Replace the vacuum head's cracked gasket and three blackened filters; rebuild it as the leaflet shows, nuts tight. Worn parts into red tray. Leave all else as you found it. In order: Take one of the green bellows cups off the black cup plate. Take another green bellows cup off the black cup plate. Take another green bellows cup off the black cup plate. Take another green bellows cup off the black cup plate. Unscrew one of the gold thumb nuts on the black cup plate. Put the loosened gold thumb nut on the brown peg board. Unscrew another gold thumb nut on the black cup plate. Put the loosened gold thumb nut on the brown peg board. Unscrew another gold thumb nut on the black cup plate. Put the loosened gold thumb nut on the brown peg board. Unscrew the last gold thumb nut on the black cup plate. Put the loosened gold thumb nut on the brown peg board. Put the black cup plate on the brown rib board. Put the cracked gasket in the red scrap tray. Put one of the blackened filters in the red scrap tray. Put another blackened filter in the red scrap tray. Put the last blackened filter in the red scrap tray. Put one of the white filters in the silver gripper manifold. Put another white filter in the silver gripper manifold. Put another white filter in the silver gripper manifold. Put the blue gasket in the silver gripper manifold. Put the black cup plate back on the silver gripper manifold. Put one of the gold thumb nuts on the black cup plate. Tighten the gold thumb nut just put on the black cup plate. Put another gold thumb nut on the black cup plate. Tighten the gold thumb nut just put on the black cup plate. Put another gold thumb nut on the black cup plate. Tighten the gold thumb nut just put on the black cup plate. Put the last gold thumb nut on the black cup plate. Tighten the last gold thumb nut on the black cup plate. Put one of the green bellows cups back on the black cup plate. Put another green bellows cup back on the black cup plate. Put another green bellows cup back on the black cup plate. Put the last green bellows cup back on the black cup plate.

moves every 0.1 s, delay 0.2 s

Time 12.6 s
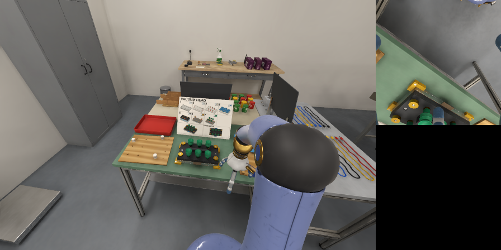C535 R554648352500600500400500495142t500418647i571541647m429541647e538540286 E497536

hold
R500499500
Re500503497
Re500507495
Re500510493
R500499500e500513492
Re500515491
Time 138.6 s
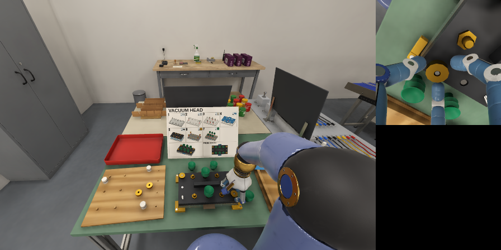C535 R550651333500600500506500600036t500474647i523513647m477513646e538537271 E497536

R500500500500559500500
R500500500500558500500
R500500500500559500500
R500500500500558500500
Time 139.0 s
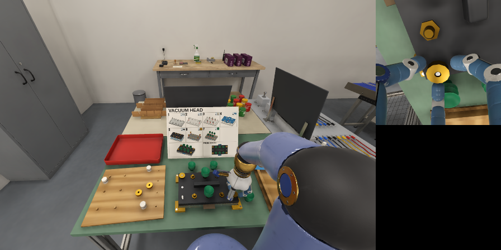C535 R551651333500600500581500558036t500474647i523513647m477513646e538537271 E497536

R500499500501559500500
R500499500501559500500
R500500499500559501500
R500500500500555501500
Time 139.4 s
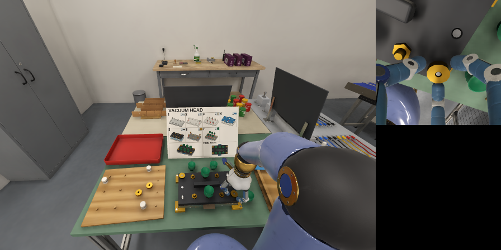C535 R551651333500600500597500474036t500474647i523513647m477513646e538537271 E497536

R500500500500534500500
R500500500500512500500
hold
hold
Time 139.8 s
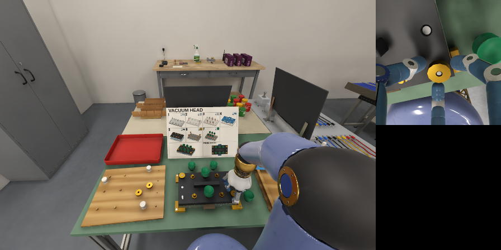C535 R551651333499600500570500429036t500474647i523513647m477513646e538537271 E497536

Rt500505500i495498500m504498500
hold
Rt500505500i495497500
Rt500505500i495497499m504498500
Rt500505500i499499499m500501500
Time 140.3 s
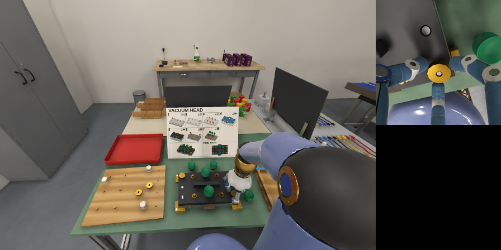C535 R551651333499600500571500429029t500478647i519511647m480511646e538537271 E497536

Rt500501500i498499499m501500500
Rt500504498i492495497m507496497
Rt500509495i485491493m514492493
Rt500513494i482489490m517490491
hold
R500499500500488499500
R500499500500465499500i483490491
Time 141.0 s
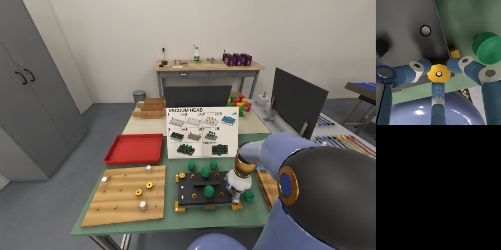C535 R551651333499600500571500429023t500482646i517510647m482510646e538537271 E497536

R500499500500450500500
R500499500500445500500m517492492
R500499500500445500500
R500499500500445500500
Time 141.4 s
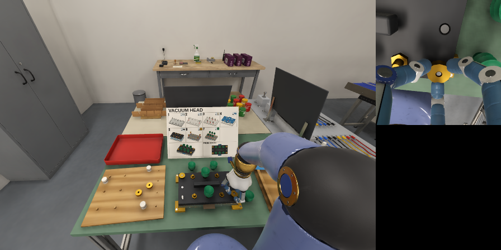C535 R551651333500600500599500487023t500482646i517510646m481509646e538537271 E497536

R500499500500444500500
R500499501500444500500
R500499501500445500500
R500499501500444500500t500512494i485489491m517493491
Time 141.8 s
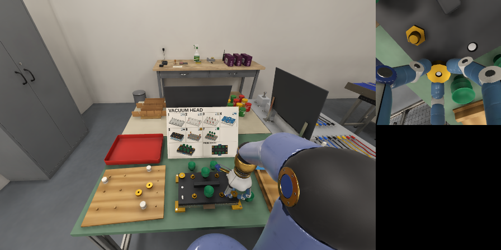C535 R551651333500600500577500564023t500481646i516510646m481510646e538537271 E497536

R500499501500444499500
R500499501500445499500
R500499501500444500500
R500499501500445500500
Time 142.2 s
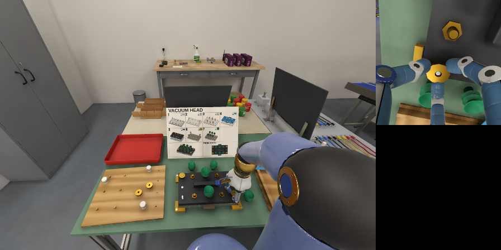C535 R551651333500600500504500600023t500481646i517510646m482509646e538537271 E497536

R499499501500444500500
R499499501500444500500
R500499501500444499500i485491492m516494493
R500499500500444499500
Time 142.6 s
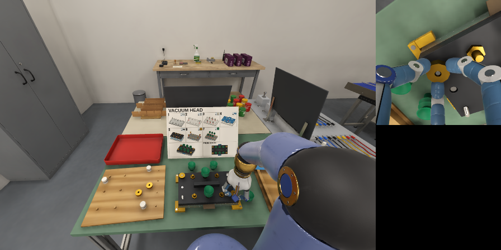C535 R551651333500600500429500570023t500481646i517509646m482509646e538537271 E497536

R499499500500445500500
R499499501500445500500
R499499501500445500500
R499499500500445500500
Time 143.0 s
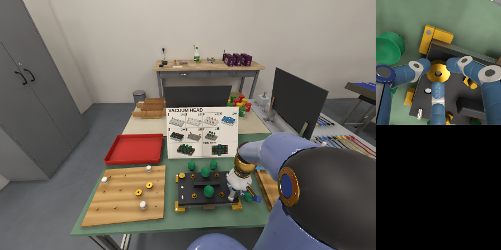C535 R551651333500600500400500494023t500481646i517509647m482510646e538537271 E497536

R500499500500445500500
R500499500500444500500
R499499500500457500500
R499499500501478500500
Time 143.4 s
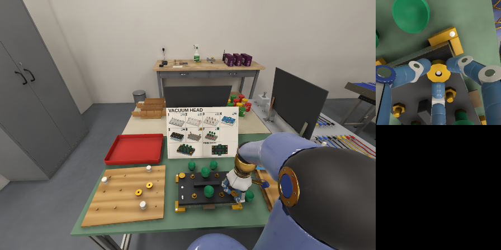C535 R551651333500600500437500423023t500481646i517509647m483510646e538537271 E497536

hold
R500499500500500500500
hold
hold
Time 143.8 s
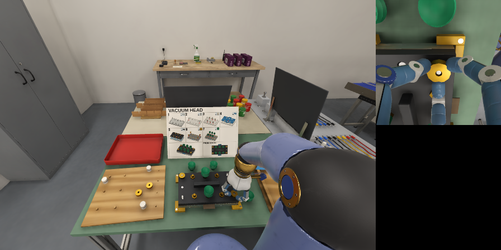C535 R551651333500600500453500412023t500481646i518509647m483510646e538537270 E497536

hold
hold
R499498500i483491491m515492492
hold
hold
R500500500
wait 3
R499499500500501500500t500511495i485492493m512493494
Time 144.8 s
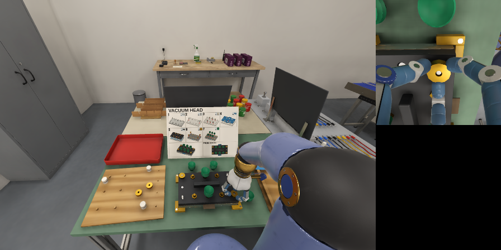C535 R551651333500600500453500412023t500481646i518509647m483510646e538537271 E497536

R499498500500503500500t500505498i494497497m505497497
R499498500500508500500t500499500i500501500m499500500
R500498500500516500500t500499500i501501500m499501500
R500499500500533500500t500498500i501501500m498501500
R500499500500550500500t500498500i501501500m498501500
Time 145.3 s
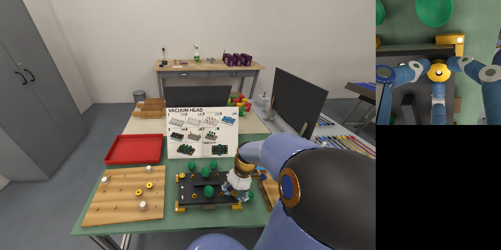C535 R550651333500600500445500417026t500480646i520510647m482510646e538537270 E497536

R500500499500557500500t500497499i502502499m497502500
R500500500500559500500i502502499m498501500
R500500500500559500500t500498500m498501500
R500500500500558501500
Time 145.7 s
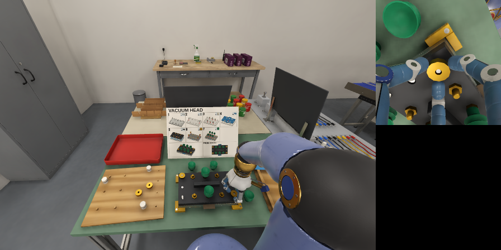C535 R551651333500600500403500475031t500477646i521511647m480512646e538537270 E497536

R500500500501558501500t500499500i501501500
R500500500500558500500t500499500i500501500
R500499500500558500500
R500499500500559500500
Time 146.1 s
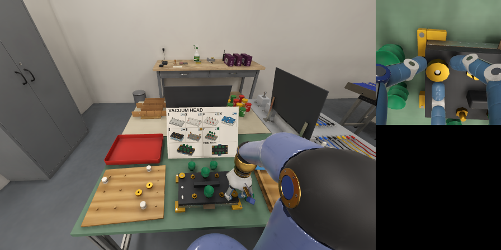C535 R551651333500600500419500559034t500475646i523512646m478512646e538537270 E497536

R500500500500559501500m499501500
R500500500500559501500
R500500500500558500500
R500500500500558500500
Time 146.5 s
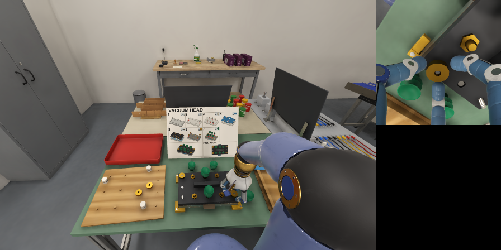C535 R550651333500600500494500600035t500475646i522513646m478513646e538537270 E497536

R500500500500558500500
R500500500501559500500
R500499500501558500500
R500499500500558501500
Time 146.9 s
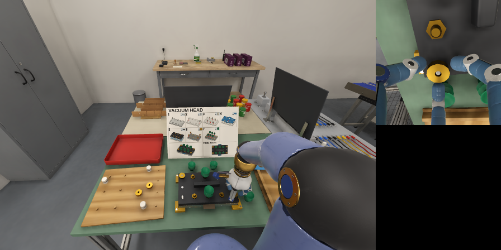C535 R550651333500600499573500568036t500475646i522513646m477513646e538537270 E497536

R500500500500558501500
R500500500500558500500
R500500500500558500500
R500500500500554500500
